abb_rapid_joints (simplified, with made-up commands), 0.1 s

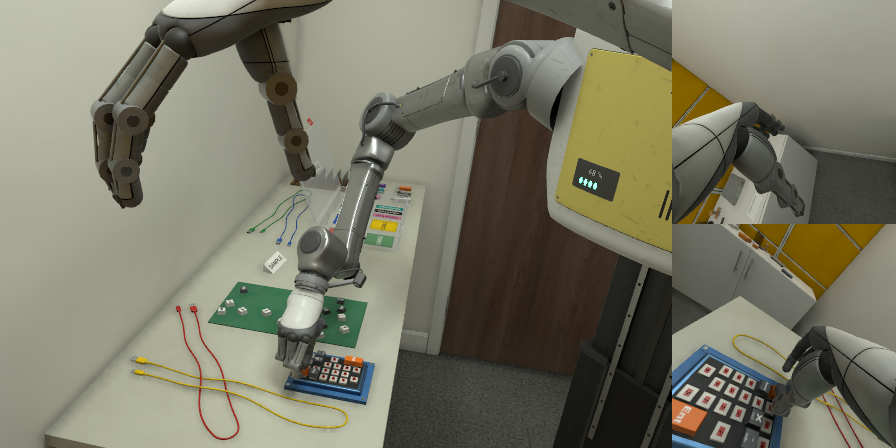R joints -1 70 -57 102 -20 2 64, 396 -353 38, 10 10 -99, 71 69 14, 10, tips 17 32 123, 18 70 124, 7 47 79, -11 44 70. L joints 90 42 -59 106 64 -97 78, 672 35 578, 0 0 -100, -100 0 0, 104, tips 9 10 133, 25 -112 135, 6 -113 135, -11 -113 131. Torso joints 882. Base. Camera 784 387 697, -47 -79 -39, -87 48 7
T_ROB_R: MoveAbsJ [-0.7,70.5,-57.4,101.8,-19.8,1.7,63.7], v10, fine, tool0;
T_ROB_R: g_MoveTo 10.4;
T_ROB_R: Set_thumb [16.6,31.9,122.7];
T_ROB_R: Set_index [17.8,70.2,124.2];
T_ROB_R: Set_middle [6.8,46.8,79.0];
T_ROB_R: Set_ring [-11.0,43.5,70.0];
T_ROB_L: MoveAbsJ [89.9,41.8,-58.8,106.4,64.1,-97.2,78.4], v10, fine, tool0;
T_ROB_L: g_MoveTo 103.7;
T_ROB_L: Set_thumb [8.8,9.9,133.1];
T_ROB_L: Set_index [24.9,-112.4,134.9];
T_ROB_L: Set_middle [6.5,-112.6,135.3];
T_ROB_L: Set_ring [-11.3,-113.2,131.3];
Set_torso [882.5];
Set_base [0.0,0.0,0.0];

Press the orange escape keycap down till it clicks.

T_ROB_R: MoveAbsJ [-1.0,68.7,-57.1,99.6,-19.9,2.4,62.7], v100, fine, tool0;
T_ROB_R: Set_thumb [16.2,31.8,122.6];
T_ROB_R: Set_index [17.8,69.9,124.1];
T_ROB_R: Set_middle [6.8,46.6,80.4];
T_ROB_R: Set_ring [-11.0,43.3,70.7];
T_ROB_L: MoveAbsJ [89.9,41.6,-58.9,106.1,64.0,-97.0,78.2], v20, fine, tool0;
